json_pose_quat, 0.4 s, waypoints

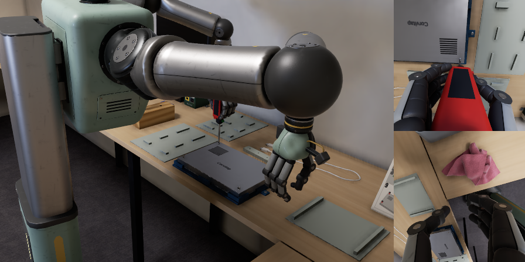R 355 -379 1032, 0 0 -100, -100 0 0, 36, tips 0 -28 145, 23 26 146, 0 26 147, -23 26 147. L 573 238 948, 0 -2 -100, -18 98 -2, 35, tips 0 28 144, 23 -23 146, 0 -25 146, -23 -21 146. Base. Camera -230 -948 1532, 46 78 -42, 87 -50 2
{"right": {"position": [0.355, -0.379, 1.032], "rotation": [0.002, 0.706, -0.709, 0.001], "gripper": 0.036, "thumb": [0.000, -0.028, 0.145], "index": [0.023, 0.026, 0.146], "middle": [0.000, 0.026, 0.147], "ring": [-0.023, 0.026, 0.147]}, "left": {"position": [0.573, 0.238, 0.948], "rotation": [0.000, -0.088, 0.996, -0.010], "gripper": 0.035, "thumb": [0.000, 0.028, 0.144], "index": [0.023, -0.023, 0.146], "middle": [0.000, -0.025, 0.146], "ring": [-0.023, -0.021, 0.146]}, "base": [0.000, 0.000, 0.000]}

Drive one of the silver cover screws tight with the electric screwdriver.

{"right": {"position": [0.356, -0.378, 1.032], "rotation": [0.003, 0.706, -0.709, 0.001], "gripper": 0.035, "middle": [0.000, 0.025, 0.147]}, "left": {"position": [0.572, 0.239, 0.941], "rotation": [0.001, -0.086, 0.996, -0.009], "gripper": 0.020, "thumb": [0.000, -0.010, 0.125], "index": [0.023, -0.002, 0.139], "middle": [0.000, 0.000, 0.136], "ring": [-0.023, -0.002, 0.138]}}
